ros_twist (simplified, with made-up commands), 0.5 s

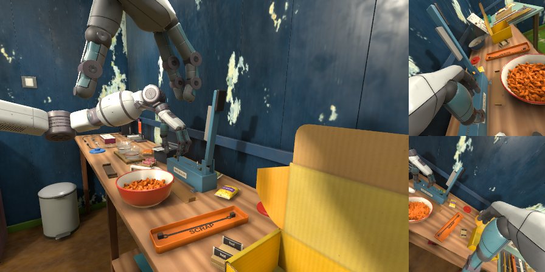R 577 -352 359, 0 0 -100, 100 0 0, 119, tips 21 -14 152, 30 130 154, 6 130 155. L 858 84 132, 0 -1 -100, -43 90 -1, 47, tips 22 -24 153, 34 -91 155, 9 -92 154. Base. Camera 472 -652 345, 58 79 -18, 81 -59 2

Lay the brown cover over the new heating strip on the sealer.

right_twist: {linear: {x: 0.000, y: 0.000, z: 0.000}, angular: {x: 0.00, y: 0.00, z: 0.00}}
right_gripper: {position: 0.119}
right_thumb: {thumb_x: 0.000, thumb_y: 0.000, thumb_z: 0.000}
right_index: {index_x: 0.000, index_y: 0.000, index_z: 0.000}
right_middle: {middle_x: 0.000, middle_y: 0.000, middle_z: 0.000}
left_twist: {linear: {x: -0.048, y: -0.040, z: -0.125}, angular: {x: 0.00, y: -0.02, z: -0.88}}
left_gripper: {position: 0.013}
left_thumb: {thumb_x: 0.000, thumb_y: -0.032, thumb_z: 0.000}
left_index: {index_x: 0.000, index_y: 0.027, index_z: 0.000}
left_middle: {middle_x: 0.000, middle_y: 0.023, middle_z: 0.000}
cmd_vel: {linear: {x: 0.000, y: 0.000}, angular: {z: 0.000}}
